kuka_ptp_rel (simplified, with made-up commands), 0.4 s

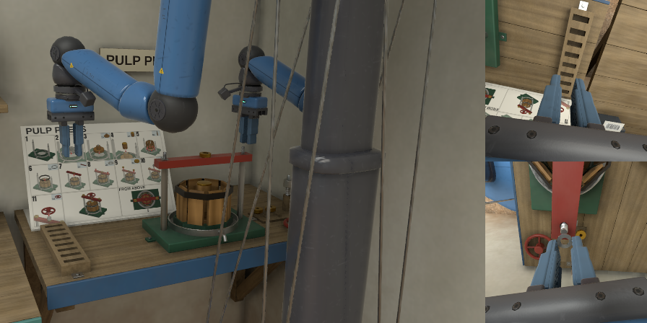R joints -15 -4 117 0 -113 92, 388 -133 1001, 0 0 -100, 97 22 0, 19. L joints 25 -1 114 0 -113 -25, 388 357 1002, 0 0 -100, 0 100 0, 18. Torso joints 835. Base. Camera -804 650 1270, 82 -53 -23, -53 -85 5

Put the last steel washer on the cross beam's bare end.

R: PTP_REL {A1 -1.43, A2 -0.27, A3 -1.28, A4 0.02, A5 1.56, A6 1.45}
R: GRIP(0.5)
L: PTP_REL {A1 -0.04, A2 -0.05, A3 0.10, A4 -0.01, A5 -0.03, A6 0.03}
